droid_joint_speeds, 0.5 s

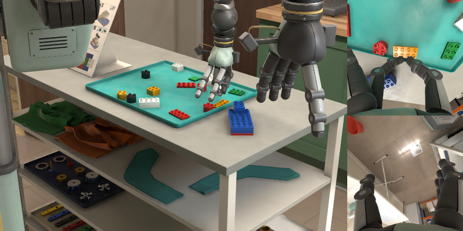R joints 3 130 -12 106 -70 36 17, 383 -551 345, 0 0 -100, 0 100 0, 126, tips 0 -75 145, 23 74 147, 0 74 147, -23 74 147. L joints 98 31 -127 83 -59 11 0, 580 251 57, -1 1 -100, 79 61 -1, 3, tips 0 11 145, 23 -102 130, 0 -10 147, -23 -101 131. Torso joints 819. Base. Camera -42 -1297 702, 26 88 -40, 96 -29 -1

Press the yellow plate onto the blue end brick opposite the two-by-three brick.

[0.00, 0.00, 0.00, 0.00, 0.00, 0.00, 0.00, 0.00, 0.000, 0.000, 0.000, 0.000, 0.000, 0.000, 0.000, 0.000, 0.000, 0.000, 0.000, 0.000, -0.04, -0.01, 0.00, -0.04, 0.03, -0.01, -0.01, 0.97, 0.000, 0.000, 0.000, 0.000, 0.000, 0.000, 0.000, 0.000, 0.000, 0.000, 0.000, 0.000, 0.000, 0.000, 0.000, 0.000]
